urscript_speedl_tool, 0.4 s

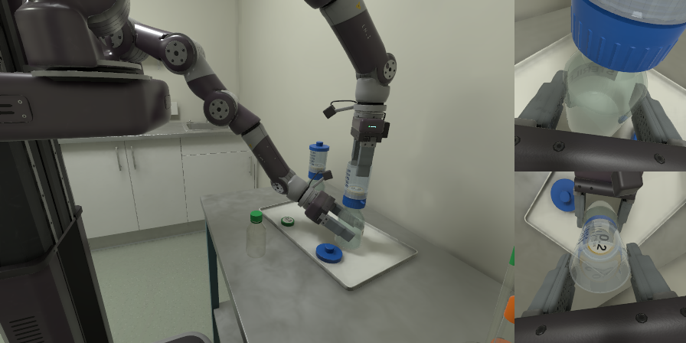R 258 181 565, -1 100 0, 18 0 98, 58. L 259 354 563, 79 44 -43, -48 0 -88, 70. Base. Camera 406, 0 33 95, 100 -1 0

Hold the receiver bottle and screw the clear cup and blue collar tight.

speedl(in_tool([-0.001, 0.000, -0.001, -0.02, 0.01, 2.09]), a=5) # right
rq_move(122) # right
speedl(in_tool([0.000, 0.000, 0.000, 0.00, 0.00, 0.00]), a=5) # left
rq_move(98) # left
set_base([0.000, 0.000, 0.000])
